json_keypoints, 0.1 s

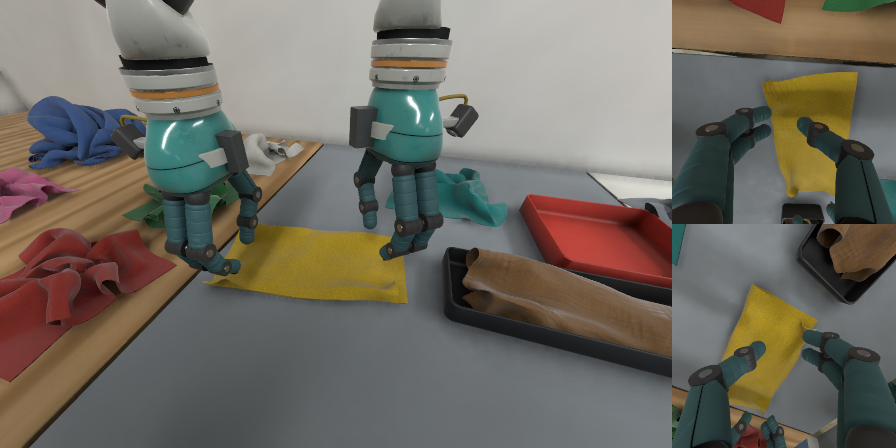R 411 -54 70, -7 1 -100, -92 -39 6, 40, tips 0 -29 146, 12 28 146, -12 28 147. L 399 118 57, 1 0 -100, 96 -28 1, 28, tips 0 23 145, 12 -22 146, -12 -22 146. Base. Head 0 38. Camera 194 0 249, 79 0 -62, 0 -100 0
{"right": {"points": [419.1, -55.7, 190.0, 438.2, -42.6, 68.5, 383.0, -65.8, 72.2], "thumb": [0.0, -29.1, 145.6], "index": [11.5, 28.2, 146.3], "middle": [-11.5, 27.8, 146.6]}, "left": {"points": [397.9, 118.7, 176.6, 421.4, 111.7, 56.8, 375.7, 125.2, 56.4], "thumb": [0.0, 23.0, 145.2], "index": [11.5, -21.7, 146.4], "middle": [-11.5, -21.8, 146.5]}, "base": [0.0, 0.0, 0.000], "head": [0.001, 0.663]}

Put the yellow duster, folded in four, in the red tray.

{"right": {"points": [423.4, -48.6, 192.1, 442.4, -31.6, 71.1, 391.2, -62.7, 73.6], "thumb": [0.0, -29.2, 145.5], "index": [11.5, 28.3, 146.3], "middle": [-11.5, 28.0, 146.6]}, "left": {"points": [401.9, 124.4, 182.6, 424.6, 117.6, 62.5, 378.3, 131.3, 62.7], "thumb": [0.0, 23.1, 145.4], "index": [11.5, -22.2, 146.7], "middle": [-11.5, -22.0, 146.9]}}
